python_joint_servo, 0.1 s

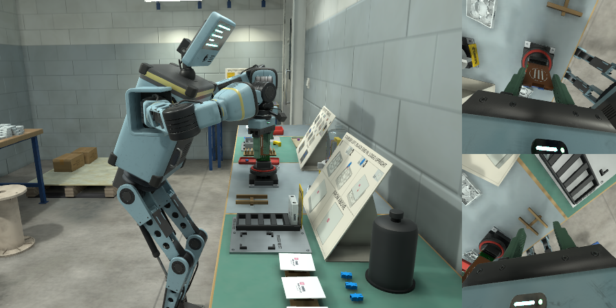R joints 115 58 -77 109 -85 103 -107, 469 -301 204, 0 0 -100, -35 -94 0, 56. L joints 134 4 -98 89 -71 84 2, 443 -55 213, 0 0 -100, -99 -17 0, 53. Torso joints 423. Base. Camera 630 -1511 506, -21 95 -24, 98 21 -1
right.servo_j([2.005, 1.007, -1.338, 1.906, -1.492, 1.794, -1.875])
right.gripper.move(0.056)
left.servo_j([2.344, 0.070, -1.711, 1.555, -1.233, 1.465, 0.042])
left.gripper.move(0.053)
torso.move(0.423)
base.move(0.000, 0.000, 0.000)

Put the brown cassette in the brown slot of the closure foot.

left.servo_j([2.335, 0.070, -1.718, 1.561, -1.243, 1.455, 0.046])
left.gripper.move(0.044)
